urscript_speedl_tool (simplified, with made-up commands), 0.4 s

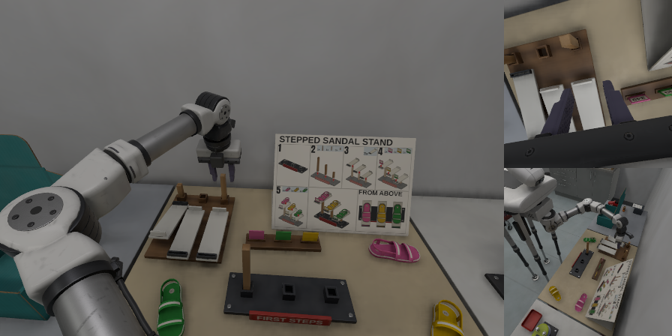R -84 412 571, 2 98 18, 100 -1 -8, 40. Base. Camera 590, 0 56 83, 100 0 0

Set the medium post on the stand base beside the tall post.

speedl(in_tool([0.120, -0.047, 0.050, 0.00, 0.00, 0.00]), a=5)
rq_move(162)
set_base([0.000, 0.000, 0.000])
